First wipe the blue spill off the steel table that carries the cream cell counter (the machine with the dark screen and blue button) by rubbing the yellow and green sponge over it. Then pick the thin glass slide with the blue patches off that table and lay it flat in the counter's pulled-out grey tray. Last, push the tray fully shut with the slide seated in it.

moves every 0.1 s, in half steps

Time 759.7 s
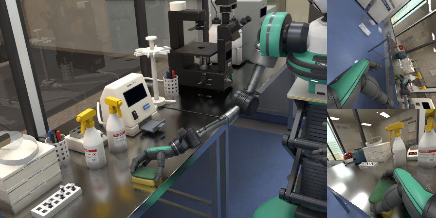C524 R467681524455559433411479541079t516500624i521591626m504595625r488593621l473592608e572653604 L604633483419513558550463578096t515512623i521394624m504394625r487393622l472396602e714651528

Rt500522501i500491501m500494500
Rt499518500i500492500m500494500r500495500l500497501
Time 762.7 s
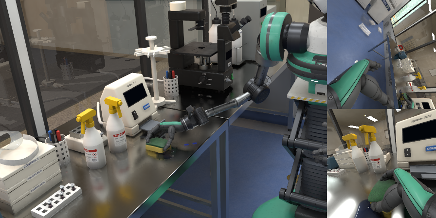C524 R477682580446559440418478553070t518503624i521585626m504590626r488593622l473590609e594655643 L604633483419513558550463578096t515512623i521394624m504394625r487393622l472396602e714651528

R536504475e517500502
R554504461r500499500e519500505
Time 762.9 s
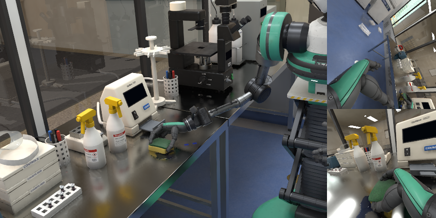C524 R481682578446559440418478553070t517503624i521585626m504591626r488593622l473590609e595655643 L604633483419513558550463578096t515512623i521394624m504394625r487393622l472396602e714651528

R561504454r500499500e515498510
R564504446e508496509
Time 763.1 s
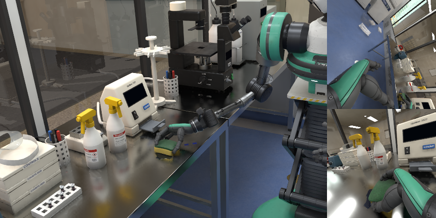C524 R487682573446559440418478553070t517503624i521585626m504591626r488593622l473590609e597655644 L604633483419513558550463578096t515512623i521394624m504394625r487393622l472396602e714651528

R554504445r500499500e504500500
R521504452e491506484
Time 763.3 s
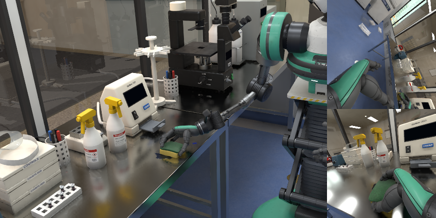C524 R492682568446559440418478553070t517503624i521585626m504591626r488593621l473590609e597655644 L604633483419513558550463578096t515512623i521394624m504394625r487393622l472396602e714651528

R485504465e478508473
R455504493e473504481
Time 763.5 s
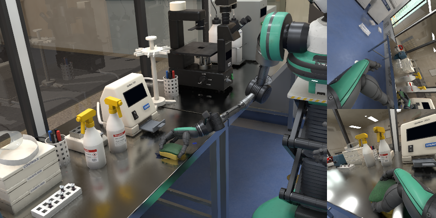C524 R490682565446559440418478553070t517503624i521585626m504590626r488593621l473590609e596656642 L604633483419513557550463578096t515512623i521394624m504394625r487393622l472396602e714651528

R439504523
R431504541
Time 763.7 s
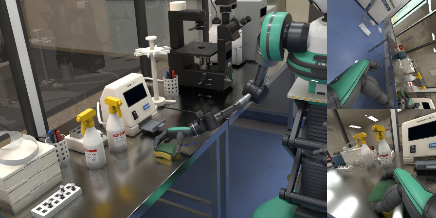C524 R483682568446559440418479553070t517503624i521585626m504590626r488592621l473590609e592656641 L604633483419513557550463578096t515512623i521394624m504394625r487393622l472396602e714651528

R431502541
R434502521
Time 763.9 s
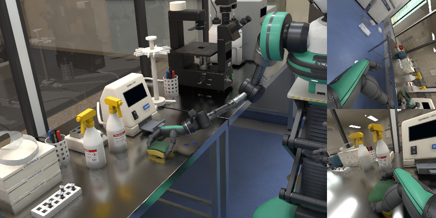C524 R476682572446559440418479553070t517503624i521585626m504590626r488592621l473590609e588654642 L604633483419513558550463578096t515512623i521394624m504394625r487393622l472396602e714651528

R444502495
R482502469e477504476
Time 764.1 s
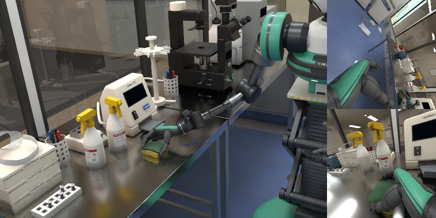C524 R471682571446559440418479553070t517503624i521585626m504590626r488592621l473590609e584654640 L604633483419513558550463578096t515512623i521394624m504394625r487393622l472396602e714651528

R524502452e505510476
R556502448e529514479
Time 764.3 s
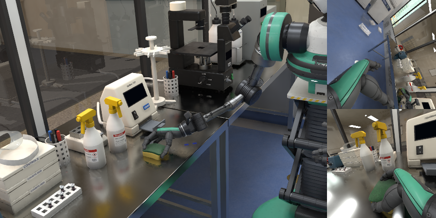C524 R475682566446559440418479553070t517503624i521585626m504591626r488593621l473590609e584655638 L604633483419513558550463578096t515512623i521394624m504394625r487393622l472396602e714651528

R566502449
R568502453 L500500500
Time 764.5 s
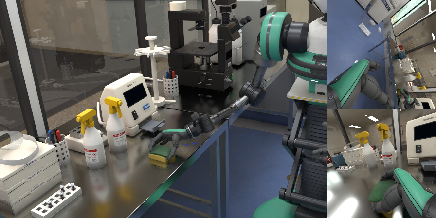C524 R482682561446559440418479553070t517503624i521585626m504590626r488593621l473590609e588656636 L604633483419513558550463578096t515512623i521394624m504394625r487393622l472396602e714651528

R562496451
R528472448500494500500
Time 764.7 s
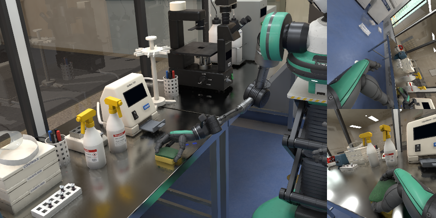C524 R488681556446559440418479553070t517503624i521585626m504590626r487593621l473590609e592658634 L604633483419513558550463578096t515512623i521394624m504394625r487393622l472396602e714651528

R489450440498490501500e459498480
R454454427498488501500e429492464
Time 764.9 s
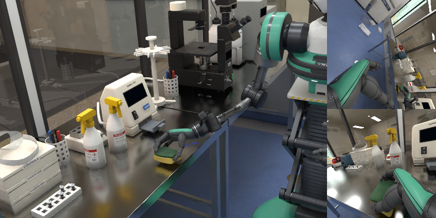C524 R485676549448558437416478549070t516503624i521585626m504590626r487593621l472590609e589658632 L604633483419513558550463578096t515512623i521394624m504394625r487393622l472396602e714651528

R441476419499488498500e425490444
R438490413500488500500e428486433
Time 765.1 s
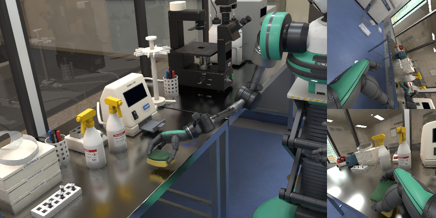C524 R479674541452559435414479546070t516503624i521585626m504590626r487593621l472590609e581657626 L604633483419513557550463578096t515512623i521394624m504394625r487393622l472396602e714651528

R440500417500488500500
R448514428500490500500
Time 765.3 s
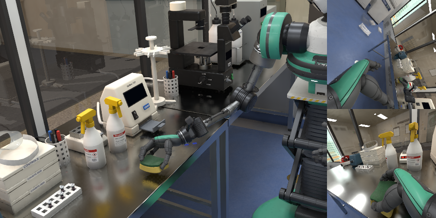C524 R472675532454558433412479542070t516503624i521585626m504590626r487593621l472590609e574655619 L604633483419513557550463578096t515512623i521394624m504394625r487393622l472396602e714651528

R459526443
R475532459
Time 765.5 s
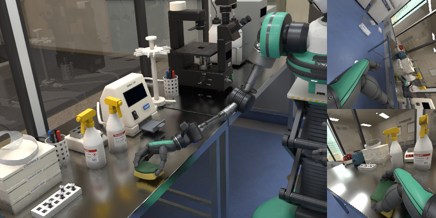C524 R468678527455559433411479541070t516503624i521585626m504590626r487593621l472590609e570653612 L604633483419513557550463578096t515512623i521394624m504394625r487393622l472396602e714651528

R484528472
R494518485
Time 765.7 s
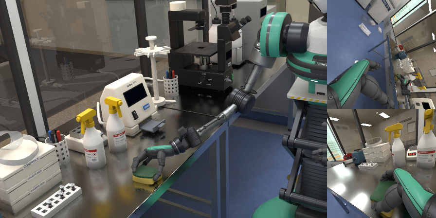C524 R467681524455559433411479541070t516503624i521585626m504590626r487593621l472590609e570652608 L604633483419513558550463578096t515512623i521394624m504394625r487393622l472396602e714651528

hold
hold
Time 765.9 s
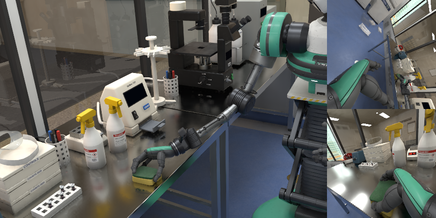C524 R467681524455559433411479541070t516503624i521585626m504590626r487593621l472590609e569652607 L604633483419513558550463578096t515512623i521394624m504394625r487393622l472396602e714651528

hold
Rt499504501i500502500m500499500r500501500l500502499
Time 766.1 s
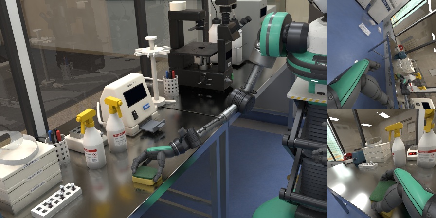C524 R467681524455559433411479541070t516503624i521585626m504590626r487593621l472590609e569652607 L604633483419513558550463578096t515512623i521394624m504394625r487393622l472396602e714651528

R500502500500498500500t499496501i500510501m500506500r500506501l500507497
Rt499488500i500515500m500513500r500508500l500512494
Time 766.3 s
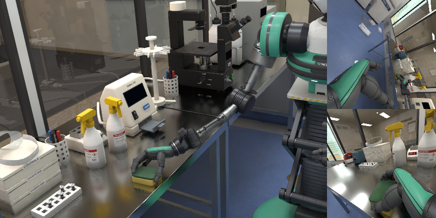C524 R467681524455559432411479541079t516499625i521591626m504594626r487597622l472593608e569652607 L604633483419513558550463578096t515512623i521394624m504394625r487393622l472396602e714651528

Rt499487498i500515499m500514499r500511500
R500500500t499490498i500511498m500512499r500508499l500511495
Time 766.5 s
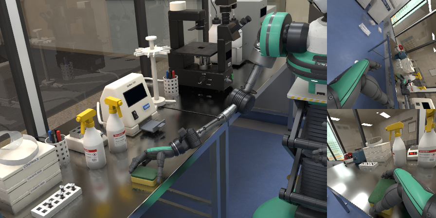C524 R467681524455559432411479540096t516489623i521601626m504603625r487603622l473599605e569652607 L604633483419513558550463578096t515512623i521394624m504394625r487393622l472396602e714651528

Rt499494498m500506500r500506500l499509495
Rt498496499i500503499m500501500
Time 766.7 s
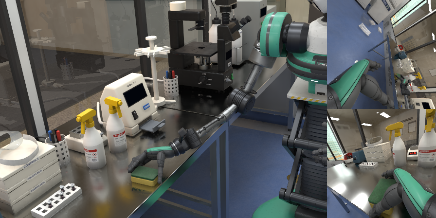C524 R467681524455559432411479540096t515486623i521605624m504608625r487607622l472605602e569652607 L604633483419513558550463578096t515512623i521394624m504394625r487393622l472396602e714651528

Rt499498499l500501499
Rt500501501l500499501
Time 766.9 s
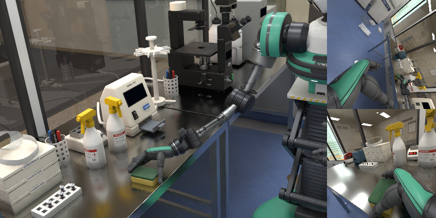C524 R467681524455559432411479540096t514484622i521604625m504606625r487607622l472605601e569652607 L604633483419513558550463578096t515512623i521394624m504394625r487393622l472396602e714651528

hold
Rt500503501l500499501
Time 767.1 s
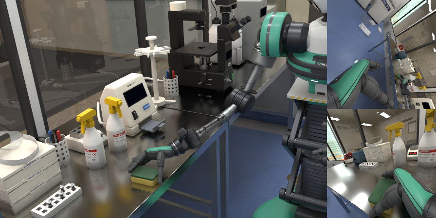C524 R467681524455559432411479540096t515487623i521604625m504606625r487607622l472605602e569652607 L604633483419513558550463578096t515512623i521394624m504394625r487393622l472396602e714651528

hold
hold
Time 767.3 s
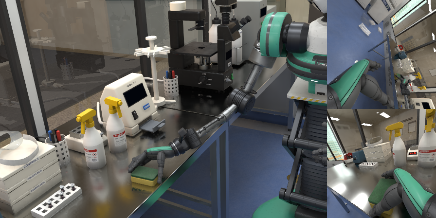C524 R467681524455559432411479540096t515488623i521604625m504606625r487607622l472604602e569652607 L604633483419513558550463578096t515512623i521394624m504394625r487393622l472396602e714651528

hold
R500488500
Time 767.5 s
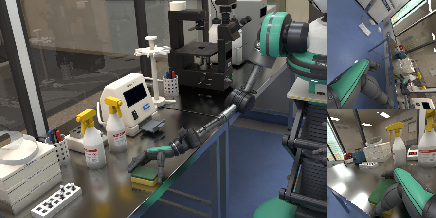C524 R467681524455559432411479540096t515488623i521604625m504606625r487607622l472604602e569652607 L604633483419513558550463578096t515512623i521394624m504394625r487393622l472396602e714651528

R500466500
R505450513505498497500
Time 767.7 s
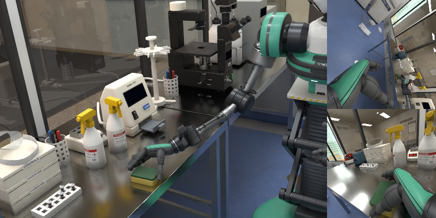C524 R467677524456559432411479540096t515488623i521604625m504606625r487607622l472604602e569652608 L604633483419513558550463578096t515512623i521394624m504394625r487393622l472396602e714651528

R520444535513492495500e484496562
R535456558520486491500e482492595
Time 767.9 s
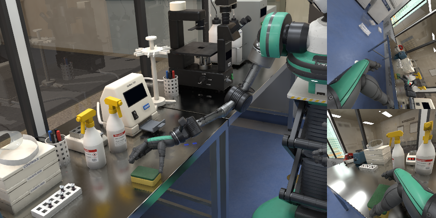C524 R470671529459564435409479536096t515488623i521604625m504606625r487607622l472604602e568652613 L604633483419513558550463578096t515512623i521394624m504394625r487393622l472396602e714651528

R549476576525478488500e481484614
R556490583531474485500e482472623
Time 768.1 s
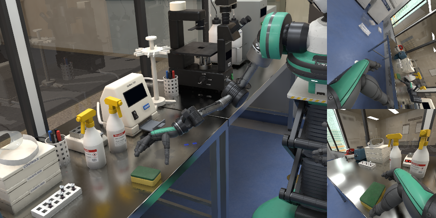C524 R476670537467572438406480527096t515488623i521604625m504606625r487607622l472604602e566651625 L604633483419513558550463578096t515512623i521394624m504394625r487393622l472396602e714651528

R558494587533474486500e482458620
R558494587533474486500e483448613
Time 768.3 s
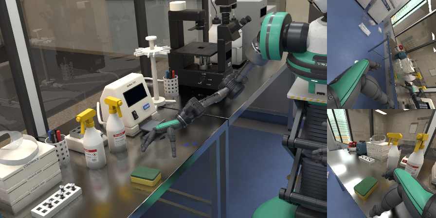C524 R482670546476580445403482516096t515488623i521604625m504606625r487607622l472604602e564647637 L604633483419513558550463578096t515512623i521394624m504394625r487393622l472396602e714651528

R558496587532474484500
R560496586532474484500
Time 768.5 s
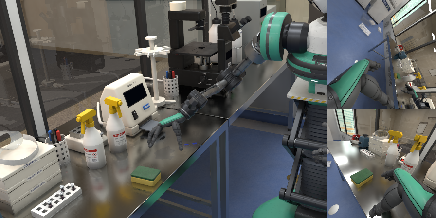C524 R489670555486587452401486505096t515488623i521604625m504606625r487607622l472604602e563641648 L604633483419513558550463578096t515512623i521394624m504394625r487393622l472396602e714651528

R560494586533474486500
R557494581533474486500
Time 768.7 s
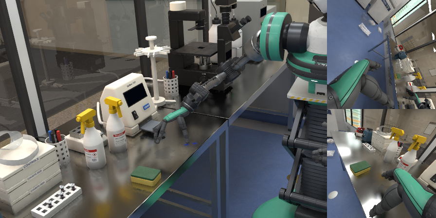C524 R495669564494592462401491495096t515488623i521604625m504606625r487607622l472604602e564635657 L604633483419513558550463578096t515512623i521394624m504394625r487393622l472396602e714651528

R551496575531476485500
R541498562525480488500
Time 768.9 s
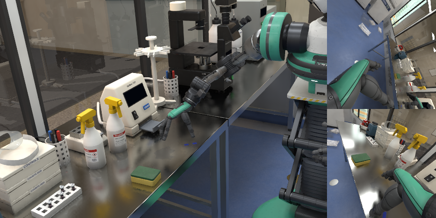C524 R501669572501596472401497486096t515488623i521604625m504606625r487607622l472604602e565630663 L604633483419513558550463578096t515512623i521394624m504394625r487393622l472396602e714651528

R530498545518486492500e509470532
R517498530510492494500e505480520
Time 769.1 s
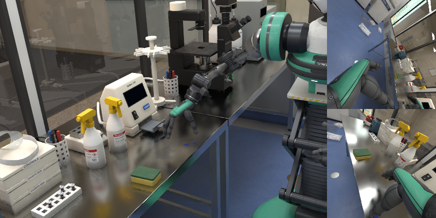C524 R504669576504597477402500481096t515488623i521604625m504606625r487607622l472604602e566627667 L604633483419513558550463578096t515512623i521394624m504394625r487393622l472396602e714651528

hold
hold
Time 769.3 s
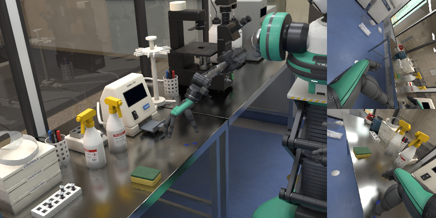C524 R504669577506597478402501480096t515488623i521604625m504606625r487607622l472604602e566626668 L604633483419513558550463578096t515512623i521394624m504394625r487393622l472396602e714652528

R500498500
hold
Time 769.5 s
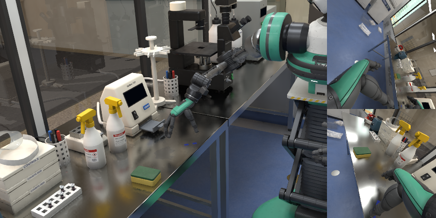C524 R504669577506597478402501480096t515488623i521604625m504606625r487607622l472604602e566626668 L604633483419513558550463578096t515512623i521394624m504394625r487393622l472396602e714652528

hold
hold
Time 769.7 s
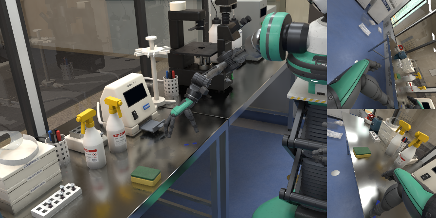C524 R505669577506597478402501480096t515488623i521604625m504606625r487607622l472604602e566626668 L604633483419513558550463578096t515512623i521394624m504394625r487393622l472396602e714652528

hold
hold
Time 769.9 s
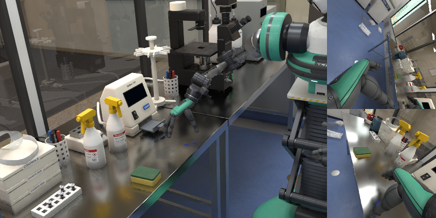C524 R504669577506597478402501480096t515488623i521604625m504606625r487607622l472604602e566626668 L604633483419513558550463578096t515512623i521394624m504394625r487393622l472396602e714652528

hold
hold
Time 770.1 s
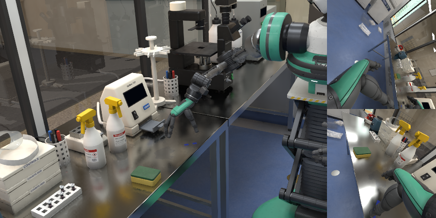C524 R504669577506597478402501481096t515488623i521604625m504606625r487607622l472604602e566626668 L604633483419513558550463578096t515512623i521394624m504394625r487393622l472396602e714652528

hold
hold
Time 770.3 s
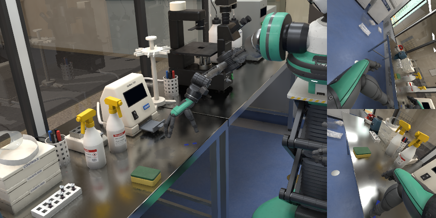C524 R504669577506597478402501481096t515488623i521604625m504606625r487607622l472604602e566626668 L604633483419513558550463578096t515512623i521394624m504394625r487393622l472396602e714652528

hold
hold
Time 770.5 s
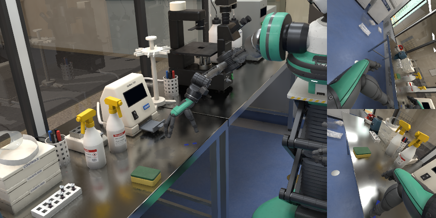C524 R504669577506597478402501481096t515488623i521604625m504606625r487607622l472604602e566626668 L604633483419513558550463578096t515512623i521394624m504394625r487393622l472396602e714652528

hold
hold
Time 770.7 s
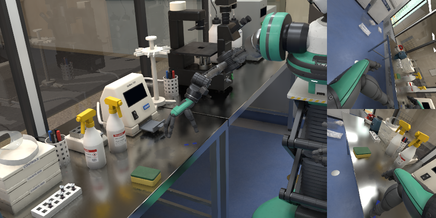C524 R504669577506597478402501481096t515488623i521604625m504606625r487607622l472604602e566626668 L604633483419513558550463578096t515512623i521394624m504394625r487393622l472396602e714652528

hold
hold
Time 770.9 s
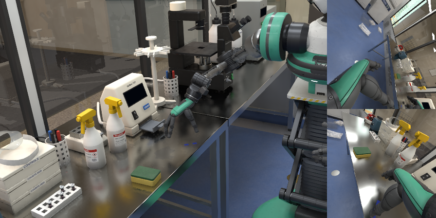C524 R504669577506597478402501481096t515488623i521604625m504606625r487607622l472604602e566626668 L604633483419513558550463578096t515512623i521394624m504394625r487393622l472396602e714652528

hold
hold
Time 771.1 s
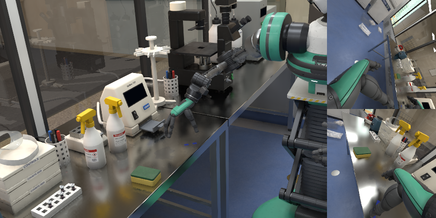C524 R504669577506597478402501481096t515488623i521604625m504606625r487607622l472604602e566626668 L604633483419513558550463578096t515512623i521394624m504394625r487393622l472396602e714652528

hold
hold
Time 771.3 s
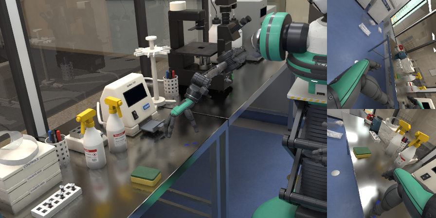C524 R504669577506597478402501481096t515488623i521604625m504606625r487607622l472604602e566626668 L604633483419513558550463578096t515512623i521394624m504394625r487393622l472396602e714652528

hold
hold
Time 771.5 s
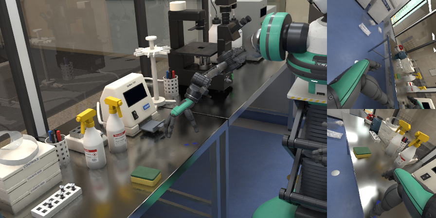C524 R504669577506597478402501481096t515488623i521604625m504606625r487607622l472604602e566626668 L604633483419513558550463578096t515512623i521394624m504394625r487393622l472396602e714652528

hold
hold
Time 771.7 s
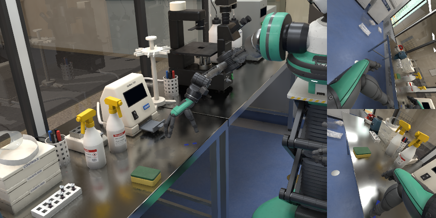C524 R504669577506597478402501481096t515488623i521604625m504606625r487607622l472604602e566626668 L604633483419513558550463578096t515512623i521394624m504394625r487393622l472396602e714652528

hold
hold
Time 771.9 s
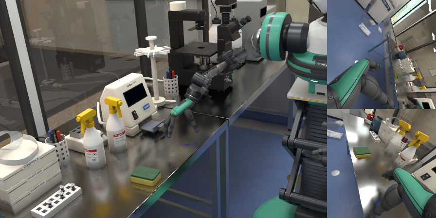C524 R504669577506597478402501481096t515488623i521604625m504606625r487607622l472604602e566626668 L604633483419513558550463578096t515512623i521394624m504394625r487393622l472396602e714652528

hold
hold
